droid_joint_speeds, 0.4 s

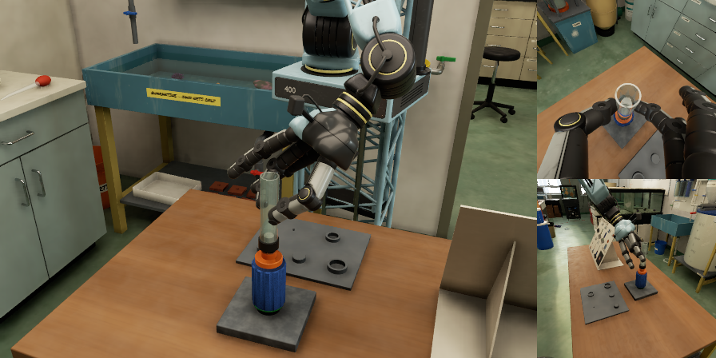R joints -14 36 27 107 -81 57 -145, 743 264 1086, 59 -38 -71, -51 -86 3, 22, tips 0 -25 175, 30 95 177, 0 20 177, -30 99 175. Torso joints 581. Camera 1315 644 1477, -74 -50 -45, -56 83 0

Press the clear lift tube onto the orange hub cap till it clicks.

[-0.01, 0.03, -0.02, 0.01, -0.04, -0.01, 0.05, 0.95, 0.000, 0.000, 0.000, 0.000, 0.000, 0.000, 0.000, 0.000, 0.000, 0.000, 0.000, 0.000, 0.000]
